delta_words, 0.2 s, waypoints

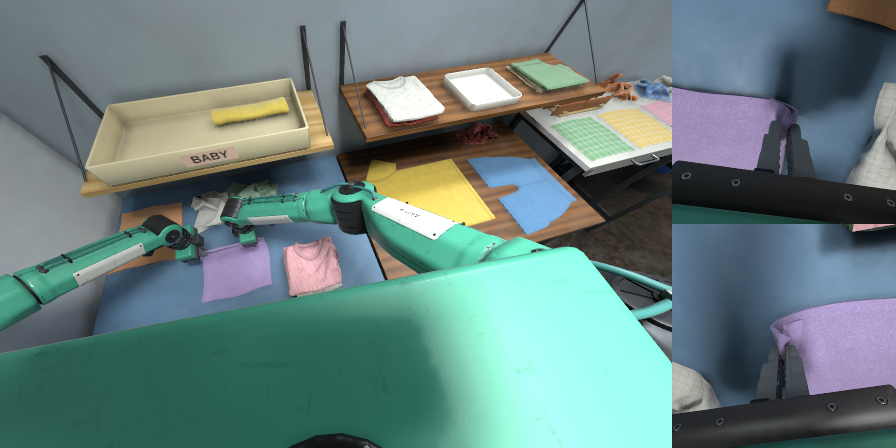R -304 760 370, -7 100 7, 28 8 -96, 5. L -480 760 319, 2 99 10, -28 -9 95, 8. Base. Camera 806, 0 87 50, 100 0 0

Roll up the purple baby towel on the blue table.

R right 3 up 2 near 11 tipaway 4 tipleft 1 close 1 L right 3 up 2 near 10 tipaway 4 tipleft 1 close 2 B500500500
